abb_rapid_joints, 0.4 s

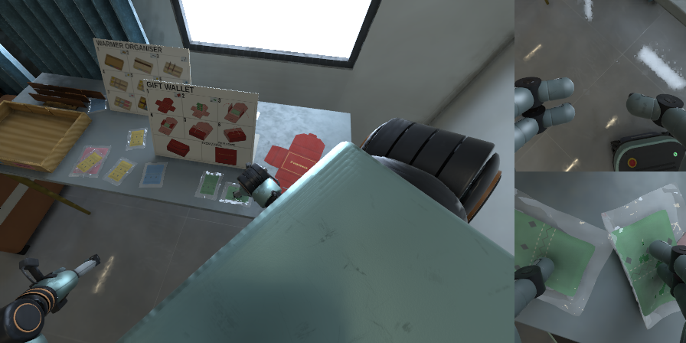R joints -19 -3 111 -12 -79 117, 366 -264 799, 23 -16 -96, -47 -88 4, 87, tips 0 -50 145, 12 49 147, -12 59 148. L joints -13 15 124 17 -75 87, 468 254 934, 56 -12 -82, -21 -98 0, 40, tips 0 29 130, 12 -28 131, -12 -28 131. Torso joints 803. Base. Camera 100 -44 1548, 37 -34 -86, -68 -74 0
T_ROB_R: MoveAbsJ [-18.9,-2.7,111.4,-11.8,-79.0,117.4], vmax, fine, tool0;
T_ROB_R: g_MoveTo 86.6;
T_ROB_R: Set_thumb [0.0,-49.6,145.1];
T_ROB_R: Set_index [11.5,49.1,146.5];
T_ROB_R: Set_middle [-11.5,59.1,147.9];
T_ROB_L: MoveAbsJ [-12.6,14.8,124.1,17.2,-75.2,86.8], vmax, fine, tool0;
T_ROB_L: g_MoveTo 39.9;
T_ROB_L: Set_thumb [0.0,29.2,129.8];
T_ROB_L: Set_index [11.5,-27.8,130.5];
T_ROB_L: Set_middle [-11.5,-27.8,130.5];
Set_torso [803.1];
Set_base [0.0,0.0,0.0];

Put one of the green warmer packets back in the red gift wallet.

T_ROB_R: MoveAbsJ [-19.2,-1.7,110.9,-10.5,-78.2,117.9], vmax, fine, tool0;
T_ROB_R: g_MoveTo 95.0;
T_ROB_R: Set_thumb [0.0,-55.6,145.2];
T_ROB_R: Set_index [11.5,51.4,146.3];
T_ROB_R: Set_middle [-11.5,60.0,146.4];
T_ROB_L: MoveAbsJ [-12.5,14.7,124.0,17.2,-75.4,86.8], vmax, fine, tool0;
T_ROB_L: g_MoveTo 40.1;
T_ROB_L: Set_thumb [0.0,29.1,129.8];
T_ROB_L: Set_index [11.5,-28.3,130.7];
T_ROB_L: Set_middle [-11.5,-28.3,130.7];
Set_base [-0.1,0.0,0.0];
